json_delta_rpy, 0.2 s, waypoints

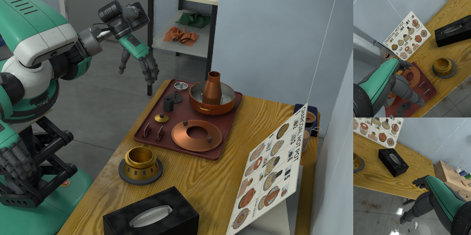R 476 -381 261, 0 11 -99, 100 -6 0, 96, tips 15 -12 123, 21 106 124, 4 106 125, -13 107 122, -28 104 102. L 519 106 289, 0 0 -100, -100 0 0, 96, tips 15 12 123, 21 -106 124, 4 -106 125, -13 -107 122, -28 -104 102. Base. Camera 1222 -914 1017, -38 72 -59, 87 50 5

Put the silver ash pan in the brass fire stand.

{"right": {"position": {"x": 23.8, "y": 24.0, "z": -36.4}, "rotation": {"roll": 0.7, "pitch": 0.3, "yaw": 3.0}}, "left": {"position": {"x": 0.3, "y": -0.1, "z": 0.6}}, "base": {"forward": 0.1, "left": -0.1, "turn_left": 0.0}}
